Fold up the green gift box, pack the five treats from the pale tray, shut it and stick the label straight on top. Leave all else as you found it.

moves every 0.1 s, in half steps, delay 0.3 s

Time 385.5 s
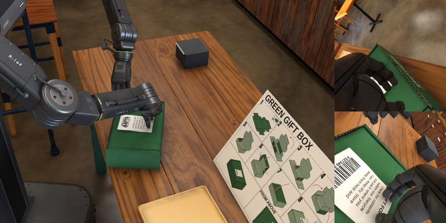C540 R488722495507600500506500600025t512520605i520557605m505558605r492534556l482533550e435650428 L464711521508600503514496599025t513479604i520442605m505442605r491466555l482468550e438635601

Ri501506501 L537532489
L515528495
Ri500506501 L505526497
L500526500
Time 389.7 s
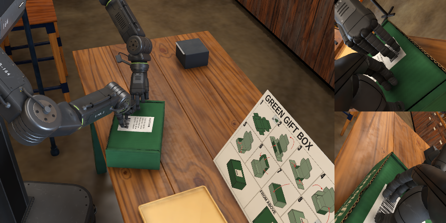C540 R467723497508600500506500600025t513520604i520557605m505558605r492534556l482533550e426652416 L477722519507600499506500600025t513479604i520442605m505441606r491466555l482468550e439642593

R482444470502508500500t499496500i500507500m500504500 L477440522496490501500t499506500i500491500m500494500
R464432439506518501500t498496500i500504499m500504500 L449424547492478500500t500506500i500496500
R443434411510526502500t498496500i500503499m500504500 L422420570489468502500t501504499i500500499m500497500
R431438390512532500500t499494500i500505500m500506500 L407422585485460503500t501507500i500497500m500494501
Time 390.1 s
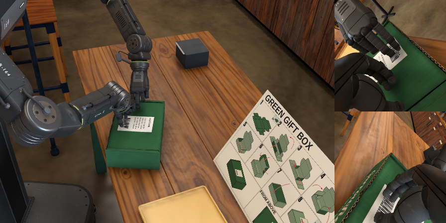C540 R466720496507600500507500600027t515520604i520559606m505559605r492534556l482533550e426652415 L477720520507600499505501600028t512479605i520438606m505441605r491466555l482468550e439641594

R427440381512534500500i500504500m500504500 L399424591483458505500t501504500i500498500m500496500
R428442377514534503500t500492500i500507500m500508500 L398426595483456505500t500509500i500492500m500492500
R428444375514534503500t500497500i500503500m500503500 L398428595483456505500t500503500i500498500m500497500
R426446374514536503500t500493500i500507500m500507500 L398428595485456505500t500507500i500493500m500493500
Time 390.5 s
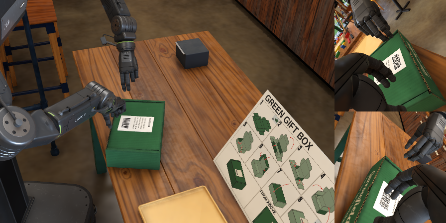C540 R458709481507600504521495598039t513514605i520566606m505565605r492534556l482533550e416646399 L466707531507600494487507599041t512487605i520433605m505434606r491466555l482468550e430632611

R426444374514536503500t500497500i500503500m500503500 L414438578487464505500t500511500i500490500m500490500
R424444376514536503500t500492500i500508500m500508500 L443460547491478504500
R440454398510530502500t500492500i500508500m500508500
R462472435t500493500 Lm500498500
